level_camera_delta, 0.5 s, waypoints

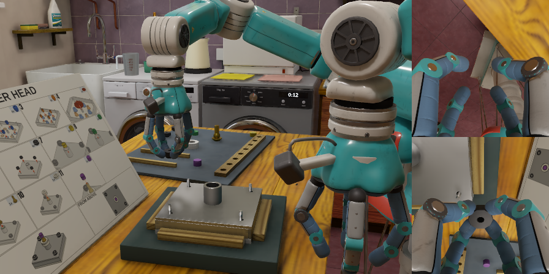R -71 250 792, 0 100 1, -52 0 86, 18, tips 0 -16 122, 16 0 122, 0 16 122, -16 0 122. L 146 237 404, -1 100 0, -96 -1 27, 38, tips 0 25 123, 25 0 123, 0 -26 123, -25 0 123. Base. Camera 383, 0 27 96, 100 1 0

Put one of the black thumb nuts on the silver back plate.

R507508388499495500485t500515492i478500487m500479487r522500486 L500500500500500500501t500500500i501500500m500500500r499500500 B500500500
